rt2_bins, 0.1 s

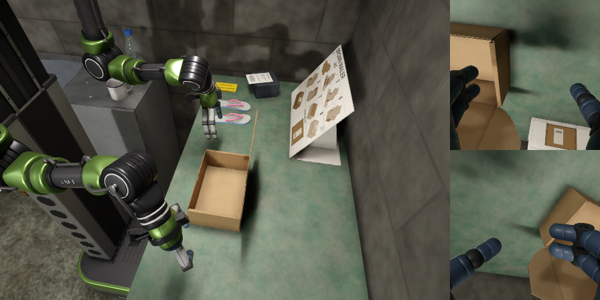R 442 -258 194, 21 21 -96, -52 85 7, 50, tips 0 -34 130, 12 33 132, -12 33 132. L 423 183 154, 20 -14 -97, 4 99 -14, 107, tips 0 63 146, 12 -61 147, -12 -61 147. Base. Camera 577 -500 804, -12 65 -75, 99 17 0

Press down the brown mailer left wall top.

0 128 128 128 128 128 128 154 128 128 128 128 128 128 128 128 128 128 128 128 128 128 128 1 128 129 127 128 126 127 128 126 127 128 128 128
